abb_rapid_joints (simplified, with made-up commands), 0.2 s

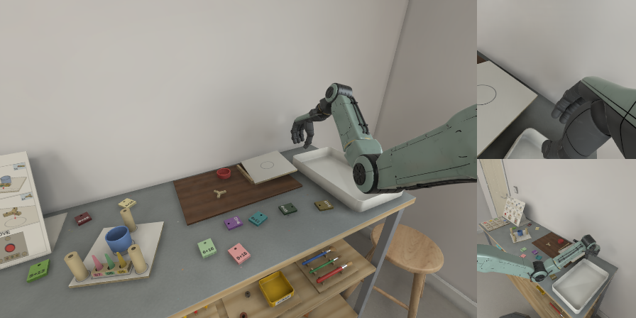R joints 26 41 78 19 -85 -21, 758 -239 111, 3 5 -100, 100 1 3, 42, tips 20 27 148, 27 87 150, 6 89 150, -16 88 145. Torso joints 614. Base. Camera 77 376 500, 81 -36 -46, -43 -90 -5
MoveAbsJ [26.3,41.5,78.3,18.6,-85.4,-21.4], v10, fine, tool0;
g_MoveTo 42.5;
Set_thumb [19.9,26.5,148.5];
Set_index [27.1,87.4,149.7];
Set_middle [5.5,88.7,149.5];
Set_ring [-16.0,88.3,145.2];
Set_torso [613.9];
Set_base [0.0,0.0,0.0];

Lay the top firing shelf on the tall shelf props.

MoveAbsJ [28.4,44.6,72.7,17.0,-83.6,-23.8], v300, fine, tool0;
g_MoveTo 37.0;
Set_thumb [19.9,31.5,147.5];
Set_index [27.1,83.4,149.7];
Set_middle [5.5,85.9,149.8];
Set_ring [-16.0,86.3,145.2];
